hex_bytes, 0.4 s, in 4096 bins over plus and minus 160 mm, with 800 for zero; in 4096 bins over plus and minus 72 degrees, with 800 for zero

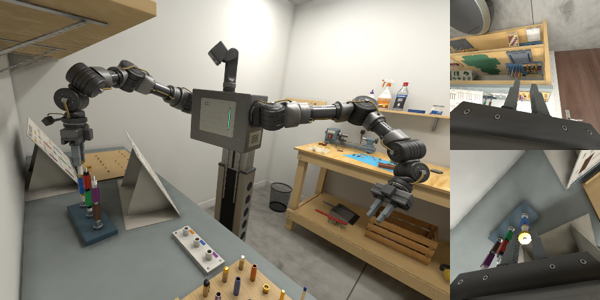R -483 277 667, 0 100 0, -27 0 96, 24. L 557 367 611, -61 74 -28, 35 -7 -93, 22. Base. Camera 1341, 3 28 96, 100 -9 0

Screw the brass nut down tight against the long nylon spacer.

80C8007F47FF7FF3D3A51800800800800800800CBE800800800
